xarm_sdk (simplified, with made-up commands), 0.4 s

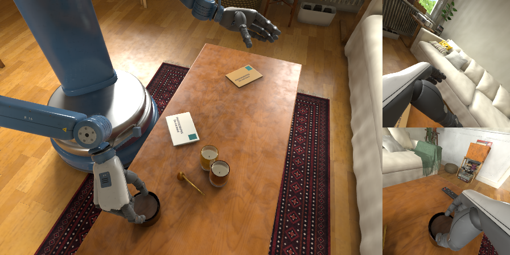R 726 35 474, 16 34 -93, 91 -42 1, 38, tips 22 25 177, 22 107 178, 9 61 99, -14 58 89, -31 56 81. L 375 695 676, 94 15 -31, 19 -98 8, 136, tips 21 15 175, 30 -148 177, 6 -149 178, -18 -150 173, -40 -147 146. Camera 1042 52 1225, -55 27 -79, 44 90 0
right.set_servo_cartesian([726.0, 34.7, 474.2, 179.6, -22.0, 65.3])
right.set_gripper_position(239)
right.move_thumb(21.6, 24.9, 176.7)
right.move_index(21.5, 107.5, 177.6)
right.move_middle(9.3, 61.3, 98.7)
right.move_ring(-14.3, 57.6, 88.9)
right.move_little(-30.7, 56.2, 81.0)
left.set_servo_cartesian([375.2, 694.7, 675.6, 165.4, -71.2, 24.7])
left.set_gripper_position(850)
left.move_thumb(21.3, 15.4, 175.3)
left.move_index(29.9, -148.5, 177.0)
left.move_middle(5.6, -149.0, 177.9)
left.move_ring(-17.8, -149.9, 172.6)
left.move_little(-39.8, -147.1, 145.8)

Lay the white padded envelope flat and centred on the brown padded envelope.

right.set_servo_cartesian([726.1, 34.3, 480.9, 179.6, -22.0, 65.3])
right.set_gripper_position(276)
right.move_thumb(20.9, 21.3, 176.7)
right.move_index(21.5, 111.8, 178.0)
right.move_middle(8.3, 61.3, 105.1)
right.move_ring(-14.5, 57.4, 93.0)
right.move_little(-29.7, 55.2, 84.0)
left.set_servo_cartesian([375.2, 694.7, 675.7, 165.3, -71.1, 24.8])
